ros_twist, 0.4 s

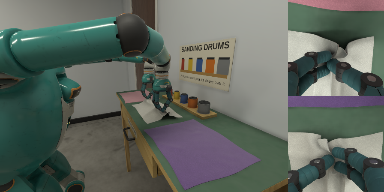R 555 -113 912, -1 0 -100, -100 0 1, 0, tips 0 -11 143, 12 2 146, -12 4 145. L 575 103 913, -1 -1 -100, 100 1 -1, 0, tips 0 -4 142, 12 -15 146, -12 -15 145. Base. Camera 276 -668 1160, 31 91 -28, 94 -33 -5

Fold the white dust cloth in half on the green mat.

right_twist: {linear: {x: 0.040, y: -0.001, z: 0.062}, angular: {x: 0.00, y: 0.00, z: 0.00}}
right_gripper: {position: 0.000}
right_thumb: {thumb_x: 0.000, thumb_y: 0.000, thumb_z: 0.000}
right_index: {index_x: 0.000, index_y: 0.000, index_z: 0.000}
right_middle: {middle_x: 0.000, middle_y: 0.000, middle_z: 0.000}
left_twist: {linear: {x: 0.035, y: 0.002, z: 0.061}, angular: {x: 0.00, y: 0.00, z: 0.00}}
left_gripper: {position: 0.000}
left_thumb: {thumb_x: 0.000, thumb_y: 0.000, thumb_z: 0.000}
left_index: {index_x: 0.000, index_y: 0.003, index_z: -0.002}
left_middle: {middle_x: 0.000, middle_y: 0.000, middle_z: 0.000}
cmd_vel: {linear: {x: 0.000, y: 0.000}, angular: {z: 0.000}}
